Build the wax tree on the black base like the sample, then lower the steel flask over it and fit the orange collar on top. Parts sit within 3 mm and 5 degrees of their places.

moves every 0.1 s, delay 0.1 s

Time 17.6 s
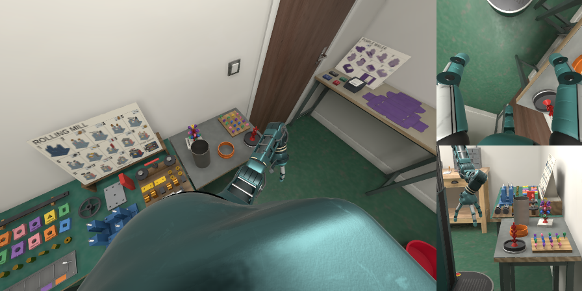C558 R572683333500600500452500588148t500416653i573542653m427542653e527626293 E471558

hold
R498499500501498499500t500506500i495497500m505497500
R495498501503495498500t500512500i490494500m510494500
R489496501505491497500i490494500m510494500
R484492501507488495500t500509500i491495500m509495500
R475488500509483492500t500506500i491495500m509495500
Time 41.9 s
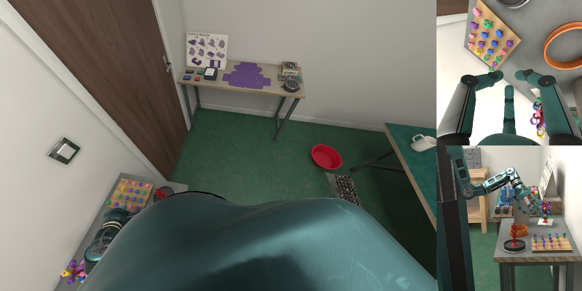C558 R399676271460589523491522403025t500479653i518510652m482510652e484647243 E471558

R507500502500502500500 B507500509
R506500501500502500500 B506500508
R506500501500502500500 B506500507
R505500501500502500500 B505500506
R504500502 B505500505
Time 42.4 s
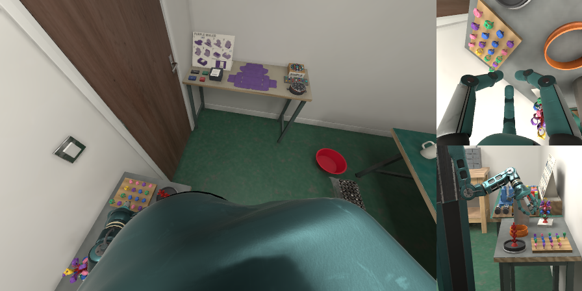C558 R402676271461589525488522403025t500479653i518510652m482510652e486647244 E471558

R503500501500501500500 B504500504
R503500501500501500500 B503500503
R502500501 B501500502
R502500501500501500500
R502500501
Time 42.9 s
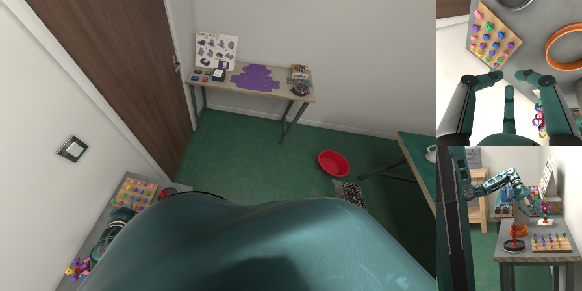C558 R404676272461589526486522403025t500479653i518510652m482510652e487648243 E471558

hold
R500500502
R500500502
hold
hold
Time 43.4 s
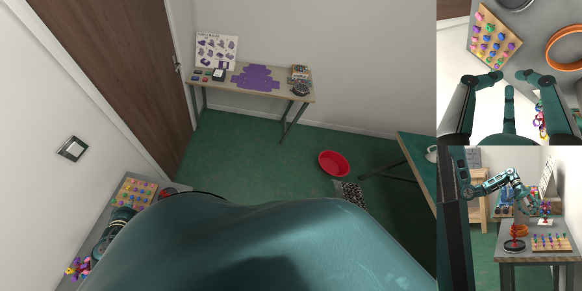C558 R405677273462589526485522403025t500479653i518510652m482510652e488648244 E471558

hold
E504500
E521502
E549505
E583509
E615512
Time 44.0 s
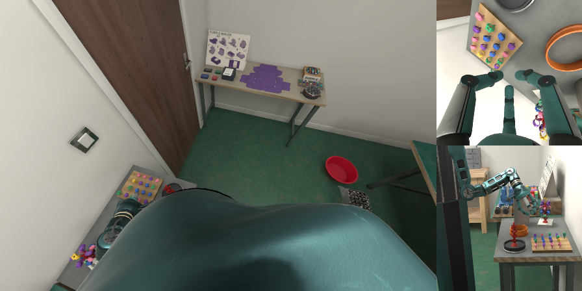C559 R409676283465589530475522406025t500479653i518510652m482510652e489647245 E477558

E640515
E656516
E662517
E657516
E642515
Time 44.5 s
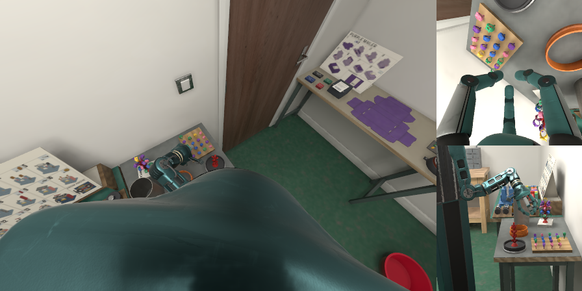C563 R467675334494589546418522447025t500479653i518510652m482510652e500646253 E520563

E616512
E584509
hold
hold
hold
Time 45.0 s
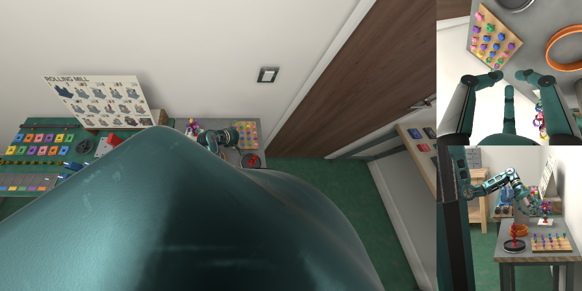C566 R520674339517589543403522494025t500479653i518510652m482510652e509645252 E549566

hold
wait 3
E496497
E477485
E446465
E415446
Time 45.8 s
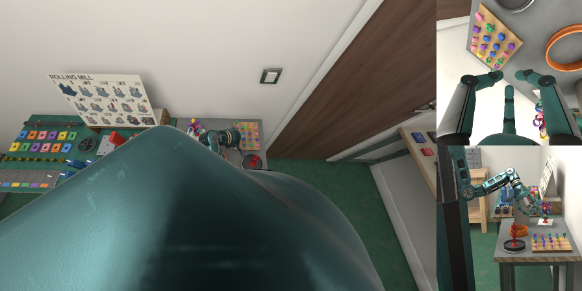C565 R520674339517589543403522493025t500479653i518510652m482510652e509646252 E549565

E398435
E403439
E429455
hold
hold
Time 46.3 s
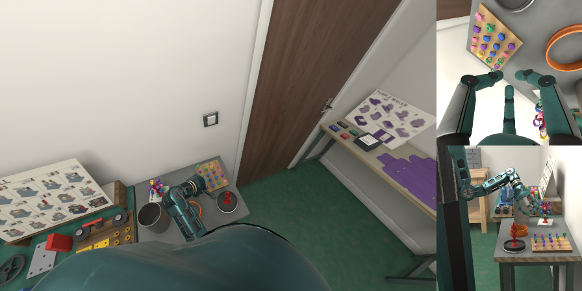C548 R471680332496589546416522450025t500479653i518510652m482510652e501651249 E522548

hold
hold
hold
hold
R501502505499498500500
R501504510497495501500
